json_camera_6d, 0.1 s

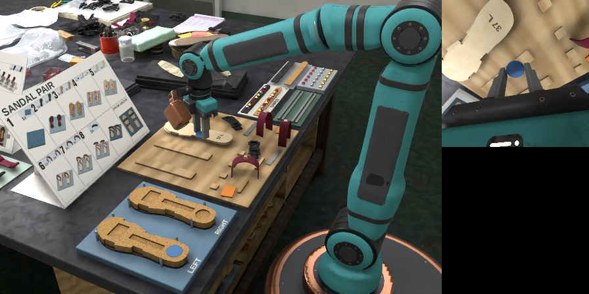R -58 -47 1369, 1 82 57, 58 45 -67, 34. Camera 805, -1 -83 -55
{"arm": {"position": [-0.058, -0.047, 1.369], "rotation": [0.814, -0.340, 0.472, 0.581, 0.455, -0.675], "gripper": 0.034}}

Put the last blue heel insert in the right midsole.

{"arm": {"position": [-0.054, -0.010, 1.307], "rotation": [0.829, -0.323, 0.457, 0.560, 0.458, -0.691], "gripper": 0.030}}
